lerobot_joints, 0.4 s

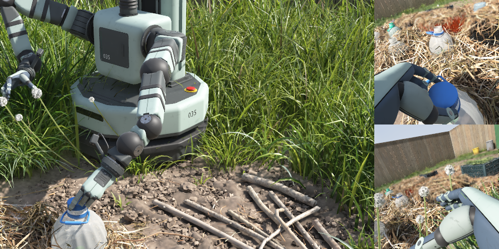R joints 124 39 5 138 -62 34 -31, 459 -91 319, 29 90 -33, 96 -27 11, 81, tips 13 -10 103, 18 89 104, 3 90 105, -11 90 102. L joints 97 31 -17 35 -43 -11 39, 687 425 206, 25 -53 -81, -91 -42 0, 32, tips 13 -8 104, 16 -67 105, 6 -38 53, -8 -36 47. Torso joints 19. Camera 1558 1480 1013, -72 -57 -40, -63 78 2
{"right_j1.pos": 124.0, "right_j2.pos": 39.0, "right_j3.pos": 5.0, "right_j4.pos": 137.9, "right_j5.pos": -61.8, "right_j6.pos": 34.4, "right_j7.pos": -30.9, "right_grip.pos": 100, "right_thumb_x.pos": 12.5, "right_thumb_y.pos": -10.3, "right_thumb_z.pos": 103.3, "right_index_x.pos": 17.8, "right_index_y.pos": 89.0, "right_index_z.pos": 104.3, "right_middle_x.pos": 3.3, "right_middle_y.pos": 89.6, "right_middle_z.pos": 105.3, "right_ring_x.pos": -10.6, "right_ring_y.pos": 89.9, "right_ring_z.pos": 102.2, "left_j1.pos": 97.4, "left_j2.pos": 30.6, "left_j3.pos": -16.9, "left_j4.pos": 34.8, "left_j5.pos": -43.3, "left_j6.pos": -11.0, "left_j7.pos": 38.7, "left_grip.pos": 40, "left_thumb_x.pos": 13.2, "left_thumb_y.pos": -7.7, "left_thumb_z.pos": 104.3, "left_index_x.pos": 16.3, "left_index_y.pos": -66.9, "left_index_z.pos": 105.4, "left_middle_x.pos": 5.6, "left_middle_y.pos": -38.2, "left_middle_z.pos": 52.5, "left_ring_x.pos": -8.4, "left_ring_y.pos": -35.8, "left_ring_z.pos": 46.8, "t1.pos": 18.8}

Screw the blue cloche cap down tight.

{"right_j1.pos": 124.0, "right_j2.pos": 39.0, "right_j3.pos": 5.0, "right_j4.pos": 137.9, "right_j5.pos": -61.8, "right_j6.pos": 34.4, "right_j7.pos": -31.0, "right_grip.pos": 100, "right_thumb_x.pos": 12.5, "right_thumb_y.pos": -10.3, "right_thumb_z.pos": 103.3, "right_index_x.pos": 17.8, "right_index_y.pos": 89.0, "right_index_z.pos": 104.3, "right_middle_x.pos": 3.3, "right_middle_y.pos": 89.6, "right_middle_z.pos": 105.3, "right_ring_x.pos": -10.6, "right_ring_y.pos": 89.9, "right_ring_z.pos": 102.2, "left_j1.pos": 103.3, "left_j2.pos": 27.2, "left_j3.pos": -20.6, "left_j4.pos": 45.8, "left_j5.pos": -38.7, "left_j6.pos": -5.1, "left_j7.pos": 38.9, "left_grip.pos": 52, "left_thumb_x.pos": 12.8, "left_thumb_y.pos": -0.1, "left_thumb_z.pos": 103.8, "left_index_x.pos": 14.7, "left_index_y.pos": -75.4, "left_index_z.pos": 105.4, "left_middle_x.pos": 5.6, "left_middle_y.pos": -36.7, "left_middle_z.pos": 57.0, "left_ring_x.pos": -8.4, "left_ring_y.pos": -34.8, "left_ring_z.pos": 49.8, "t1.pos": 19.0}
